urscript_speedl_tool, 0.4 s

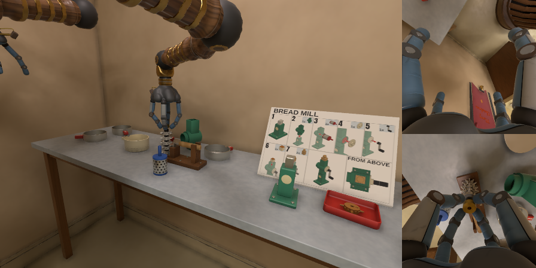R -156 198 887, 0 100 0, 100 0 2, 31, tips 0 -25 179, 26 0 179, 0 25 179, -25 0 179. L -891 -24 876, 0 100 0, 82 0 -58, 195, tips 0 110 179, 110 0 179, 0 -110 179, -110 0 179. Camera 365, 1 26 97, 100 -3 0

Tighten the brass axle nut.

speedl(in_tool([0.000, 0.000, -0.001, 0.00, 0.00, -1.82]), a=5) # right
rq_move(203) # right
set_thumb([0.000, -0.004, 0.000]) # right
set_index([0.003, 0.000, 0.000]) # right
set_middle([0.000, 0.007, 0.000]) # right
set_ring([-0.004, 0.000, 0.000]) # right
speedl(in_tool([0.000, 0.000, 0.000, 0.00, 0.00, 0.00]), a=5) # left
rq_move(0) # left
set_thumb([0.000, 0.000, 0.000]) # left
set_index([0.000, 0.000, 0.000]) # left
set_middle([0.000, 0.000, 0.000]) # left
set_ring([0.000, 0.000, 0.000]) # left
